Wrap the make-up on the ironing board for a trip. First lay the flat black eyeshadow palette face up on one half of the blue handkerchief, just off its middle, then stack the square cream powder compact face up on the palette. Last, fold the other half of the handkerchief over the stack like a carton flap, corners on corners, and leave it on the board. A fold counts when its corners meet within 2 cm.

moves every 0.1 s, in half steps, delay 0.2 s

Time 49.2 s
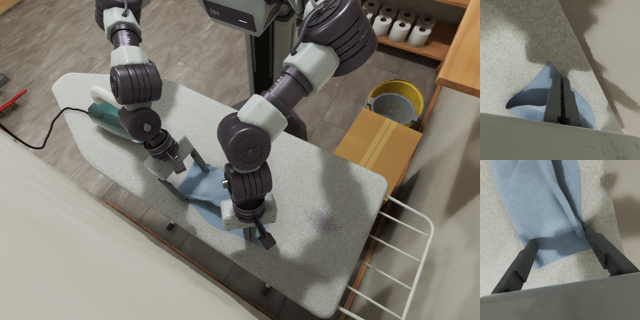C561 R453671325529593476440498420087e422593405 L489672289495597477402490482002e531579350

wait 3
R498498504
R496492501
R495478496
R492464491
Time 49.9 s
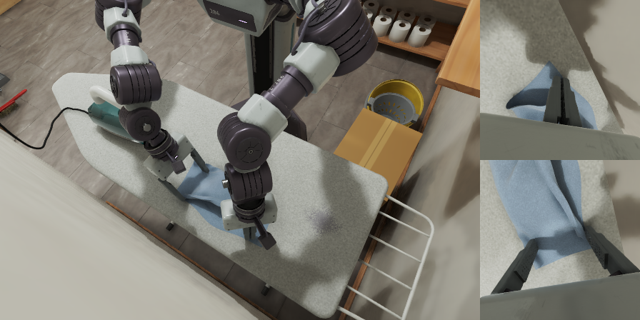C561 R453670325529593476440498420088e422593405 L489672289495597477402490482002e532579350

R487452487499500498500
R482448483498500497500
R483456485498500497500
R485468488498500497500
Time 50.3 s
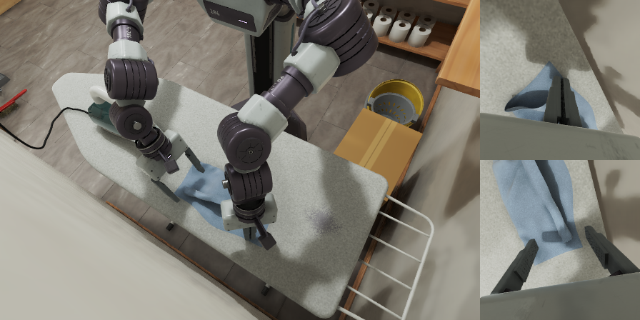C561 R450662322530592476440499420088e427590405 L489672289495597477402490482002e532579350

R492482496e509502499
Re499502498 L499498503
hold
hold
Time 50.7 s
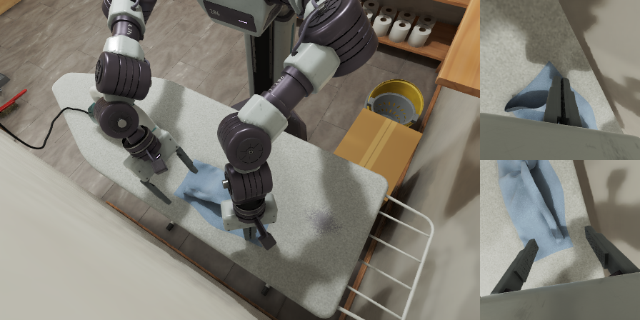C561 R449658319532592475440499420088e429589404 L489672289495597477402490482002e532579350

hold
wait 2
R499500510
hold
hold
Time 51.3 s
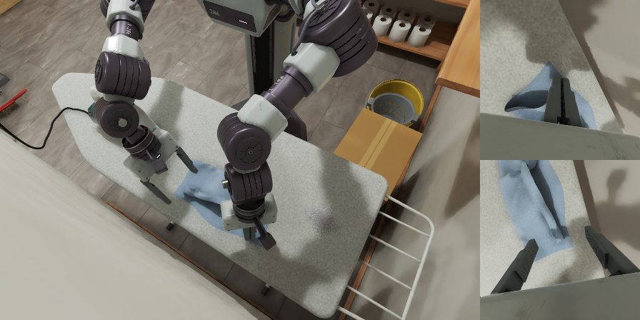C561 R449658319532592475440499420088e429589405 L489672289495597477402490482002e532579350

hold
R500500507498500501460
R501502504493500507460
R502506503487498516460
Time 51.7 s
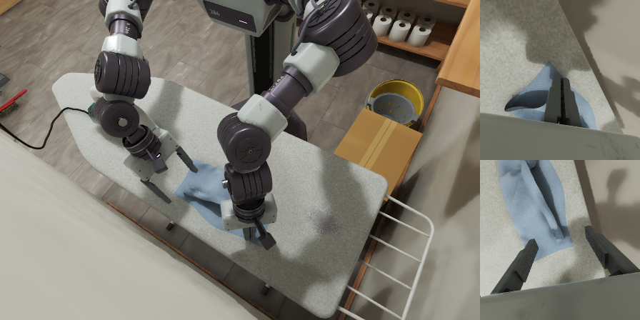C561 R449658320531592475440498420086e428588405 L489672289495597477402490482002e532579350

R504508502479496531460
R504508499473496539460
R508508497469494544460
R507508496471494546460
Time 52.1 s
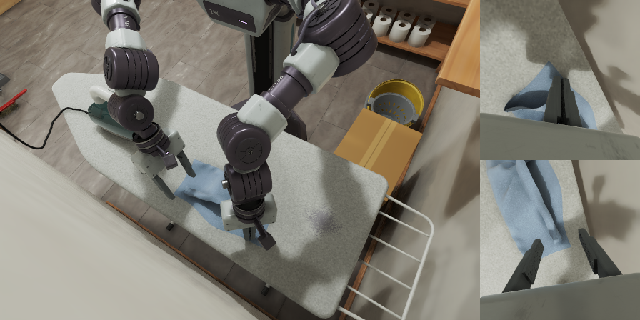C561 R449660319515592464444478420056e424584407 L489672289495597477402490482002e532579350

R507506496471496546460
R507506496473496547500e545508492
R506510498476496543500e539528486
R506516498479498538500e537546483
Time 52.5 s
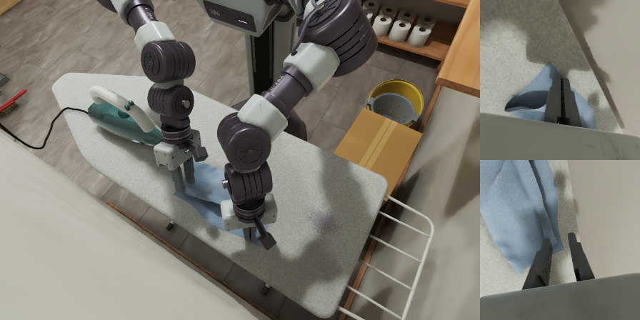C561 R451662317486582445462444427016e430581407 L489672289495597477402490482002e531579350

R503530501486500526500e526552485
R501542502e510558486
R499542503498500504500e497548492
R498532504e496540493
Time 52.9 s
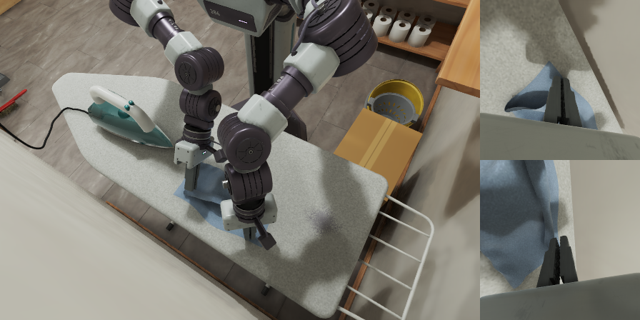C561 R452668317474575439471433431004e434589404 L489672289495597477402490482002e531579350

R498520504e497530495
R501512504e498524497
hold
hold
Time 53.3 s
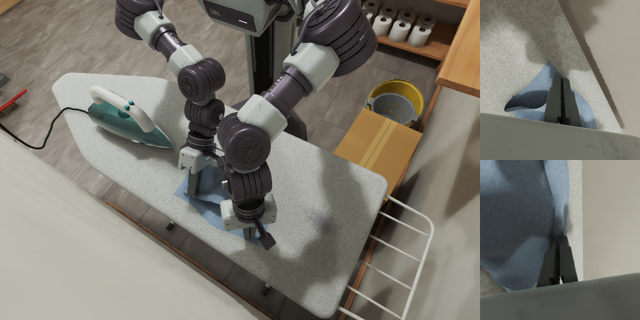C561 R452672317474574438472433432003e433595403 L489672289495597477402490482002e531579350

R499504503
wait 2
R497504499
R493502493
R488502486
R485502481
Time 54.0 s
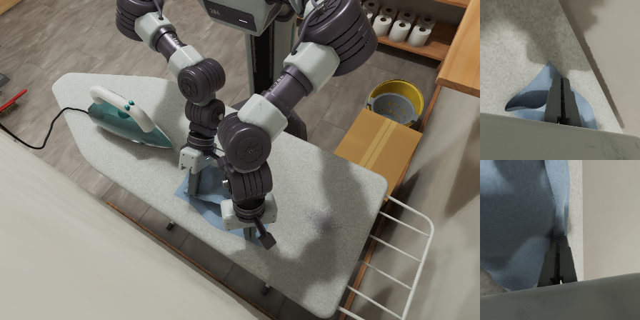C561 R451672316474574438472433432003e433595403 L489672289495597477402490482002e531579350

R487502484
R489502488
hold
hold
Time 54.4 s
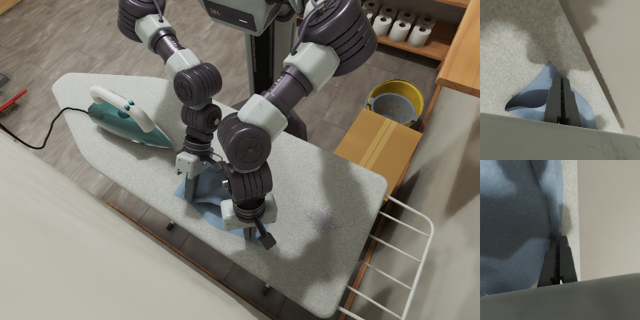C561 R449672313474574438472433431004e434596402 L489672289495597477402490482002e531579350

hold
hold
hold
hold
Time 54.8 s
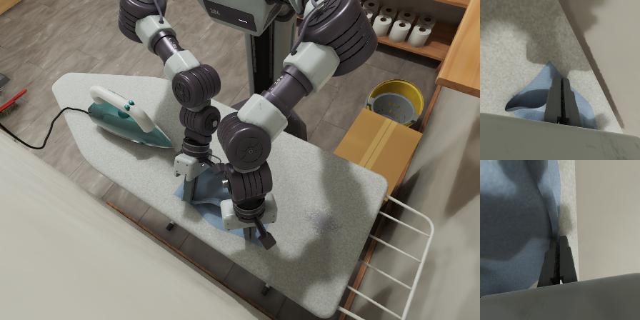C561 R449672312474574438472433431004e434597402 L489672289495597477402490482002e531579350

R492502496
R488502489 L501498502
R485504481 L507500500
R483504478e509526499 L513500501
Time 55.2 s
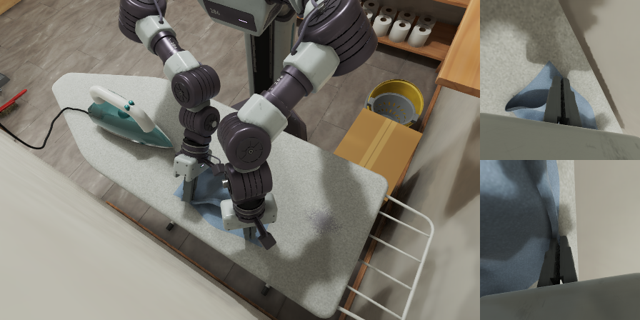C561 R448672311474574438472433431004e434597402 L489672289495597477402490482002e531579350

R484502479e505534497 L516500502
R484504484e505530497 L514498500
Re502522499
hold
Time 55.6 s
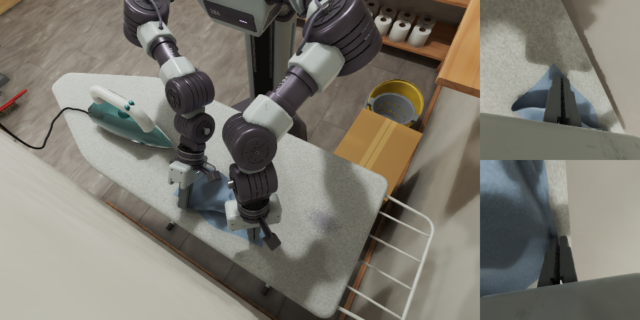C561 R445673307474574438472433431004e435601402 L492672289495597477402490482002e533579350

hold
hold
hold
R494500499
R492498496
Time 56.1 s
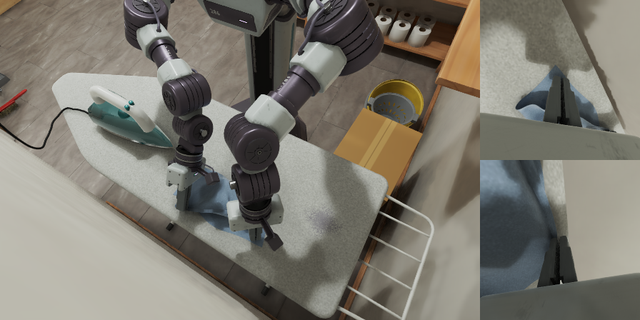C561 R445673306474574438472433431003e435602402 L492672289495597477402490482002e534579350

R491494489e509520499
R488488489e504524499
R483476497e496510501
R481462508 L501498504
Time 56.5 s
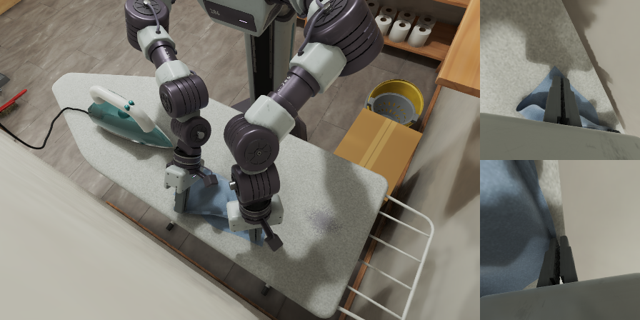C561 R443672304474574438471433431004e435604402 L492672289495597477402490482002e534579350

R482446527
R481444547
R481454554
R483468550
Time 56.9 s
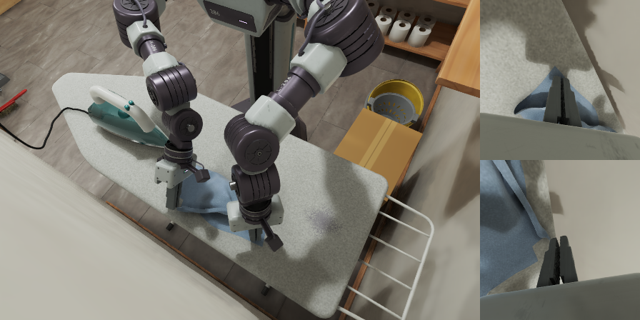C561 R440663308474574438472433431004e427598403 L492672289495597477402490482002e534579350

R491482533
hold
hold
R501500504
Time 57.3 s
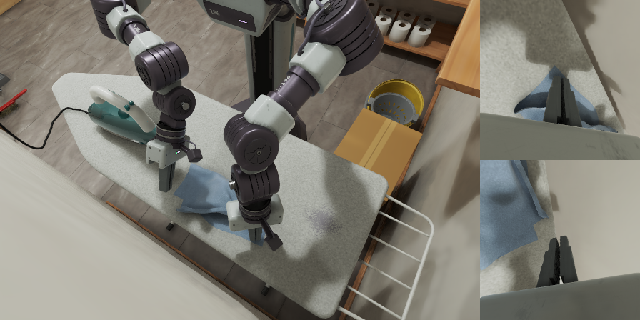C561 R438659314474574438472433432004e420595405 L492672289495597477402490482002e534579350

hold
hold
hold
hold
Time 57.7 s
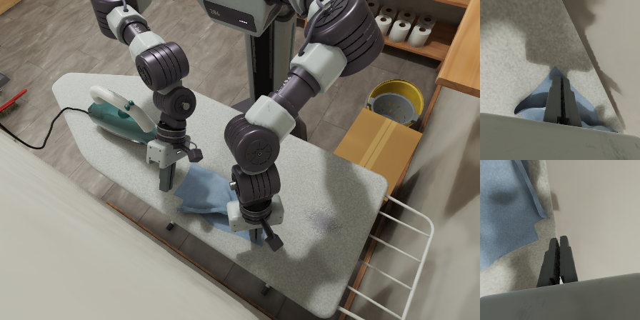C561 R438659314474574438472433431004e420595405 L492672289495597477402490482002e534579350

R513506498500494500500
R527516494502490499500
R541530489502484499500
R547536488502482499500
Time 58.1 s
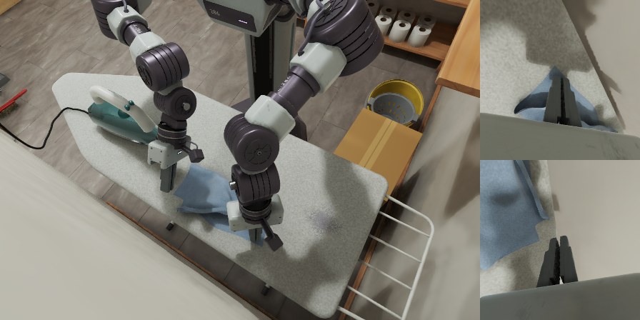C561 R440660313476575438474434430004e421596405 L492672289495597477402490482002e534579350

R539542491500484500500
R524544496500490500500
R508538502
R502528503
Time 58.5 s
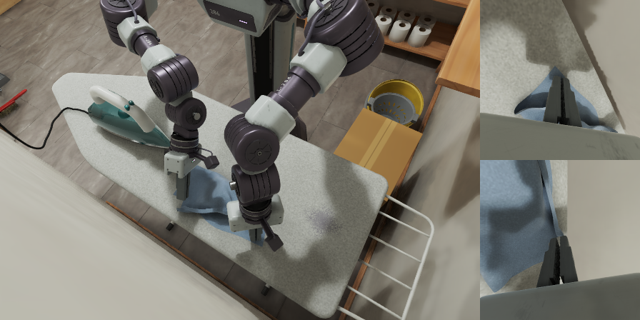C561 R448670311483575437481434427004e424601404 L492672289495597477402490482002e534579350

R501516504
R500508507500502500500
R498506518500506500500
R496504527500512500500
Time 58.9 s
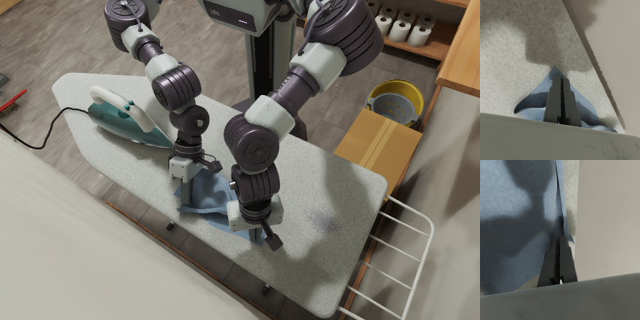C561 R448673311483575436481434427003e424603403 L492672289495597477402490482002e534579350

R494504535500516500500
R494504538500518500500
R493504540500518500500
R494504538500518500500
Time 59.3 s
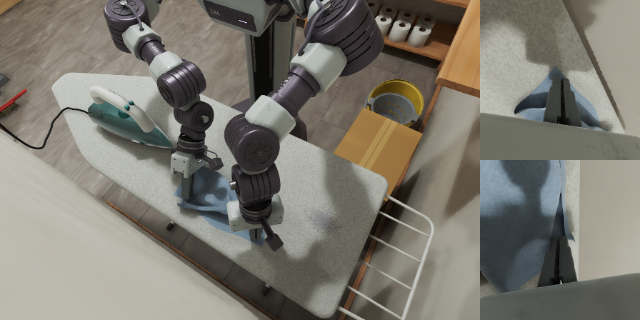C561 R448673316477574437474433430003e424603403 L492672289495597477402490482002e534579350

R495504532500514500500
R495504525500510500500
R497504517
R498504511
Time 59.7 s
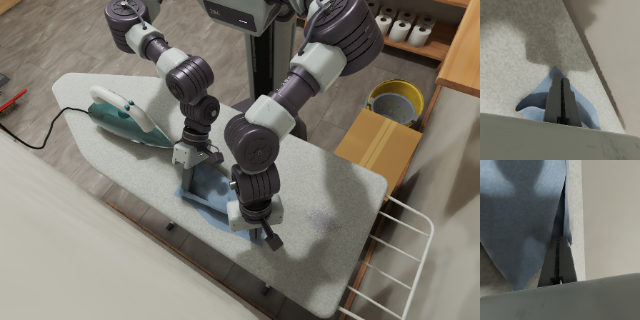C561 R447673321471574439468432434003e424604403 L492672289495597477402490482002e534579350

hold
hold
hold
R499496506503502501511
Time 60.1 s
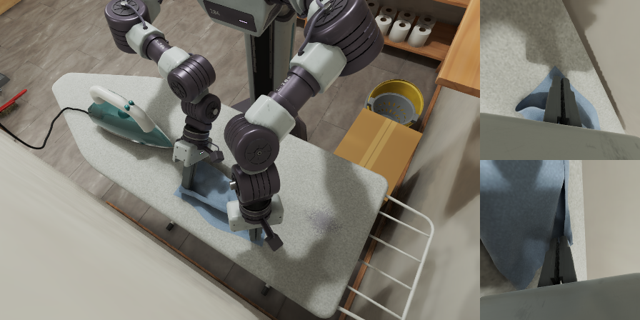C561 R447673322470574439467432434003e424604403 L492672289495597477402490482002e534579350

R499486506
R501470504504500492500
R502462503511500483500
R505466504522500464500
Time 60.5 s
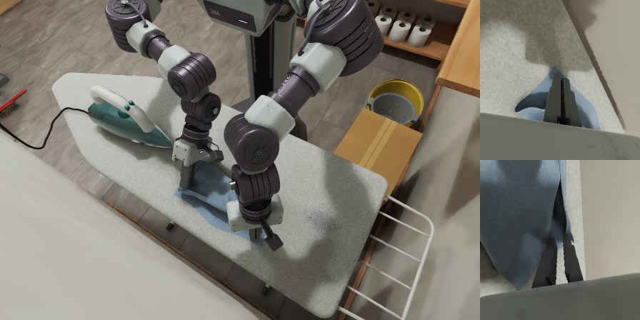C561 R447670322471575441466434433014e424602403 L492672289495597477402490482002e534579350

R514482507532498447500
R519488507539498436500e492484506
R520492508540498435500e527480497
R517490508534500443500e557482491
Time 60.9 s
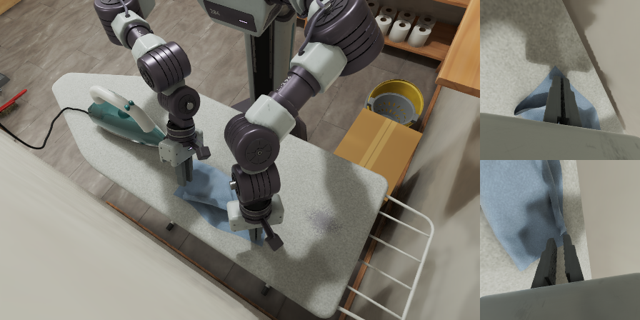C561 R450666323503592460448467421014e421598405 L492672289495597477402490482002e534579350

R516490509526500456500e577492489
R512488507516500473500
R504488507
R503494508
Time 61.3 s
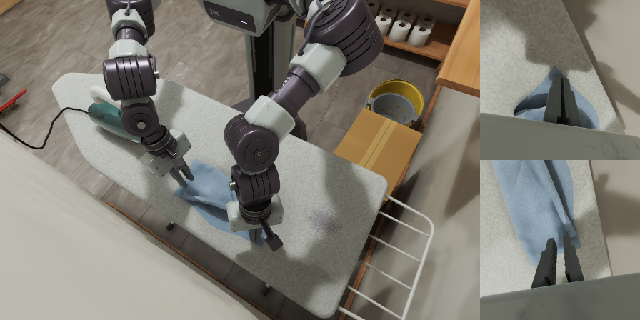C561 R452664323528593476443495418014e432595403 L493672289495597477402490482002e534579350

hold
hold
hold
hold
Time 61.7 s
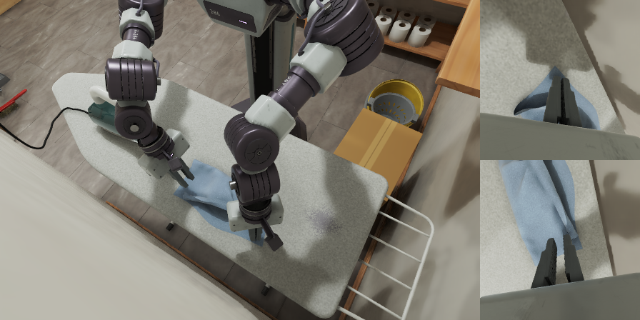C561 R452664323528593476443496418014e434595403 L492672289495597477402490482002e534579350

hold
R501498512
hold
hold
hold
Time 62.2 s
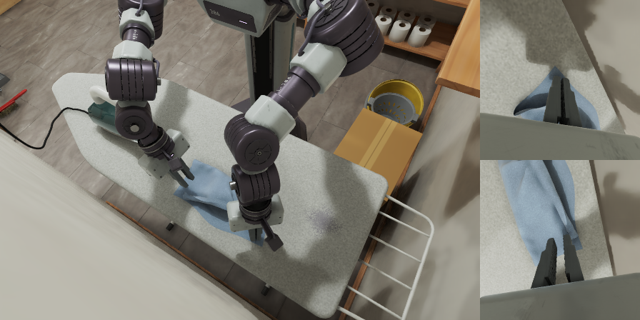C561 R452664323528593476443496418014e434595403 L492672289495597477402490482002e534579350

hold
R502508499498494497500e508510497
R501516490495486496500e511516498
R501528487495482496500e508524497
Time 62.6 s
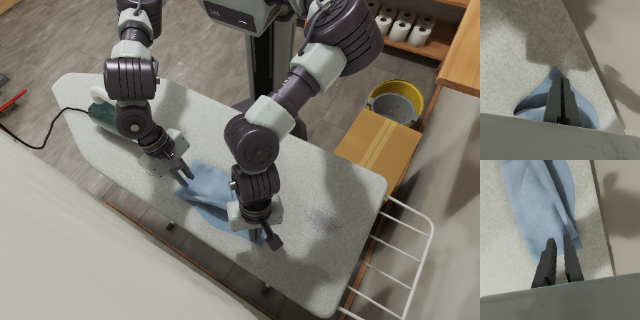C561 R453664322529593475444496417014e434596403 L492672289495597477402490482002e534579350

R501536487496480498500e501526497
R501538494e498526497
R501530502499494498500e496522498
R502520506e493516500
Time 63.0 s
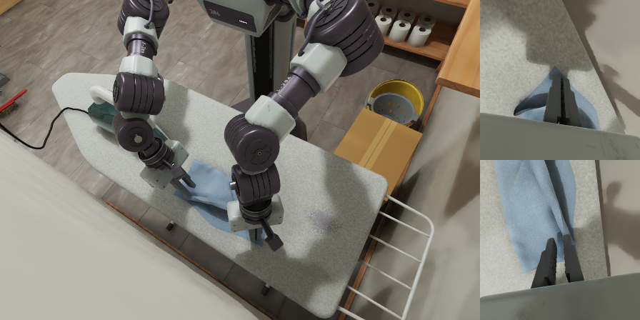C561 R453672319533592478454495411014e434599402 L492672289495597477402490482002e534579350

R497512507e489508502 L499494506
R495506511498506501500e488502501 L497486507
R496506515501510502500e487496502 L492474510
R493506519502514503500e481494501 L489464512
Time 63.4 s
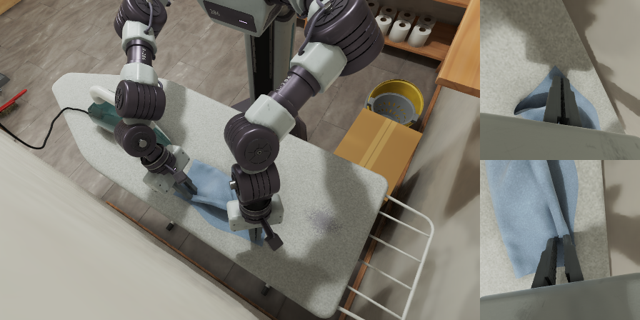C561 R453674319533591477454494412014e431599403 L492671289495597477402490482002e534578350

R492506524502516503500 L487454513
R492506524504516502500 L490450514
R492506524504514502500 L492450513
R493504519502512503500 L495460511
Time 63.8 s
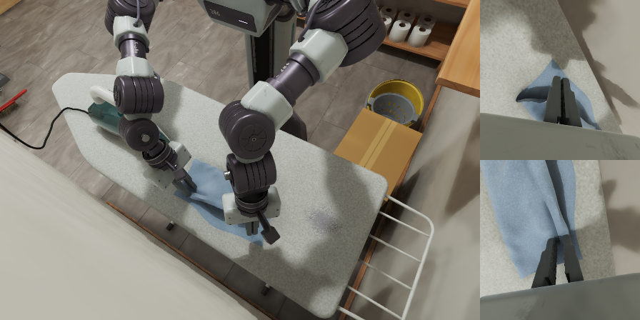C561 R452674321530592474445494417013e425596404 L490663291495597476402490482002e534574352

R496504515501510502500 L497470507
R496504512 L498484504
hold
hold
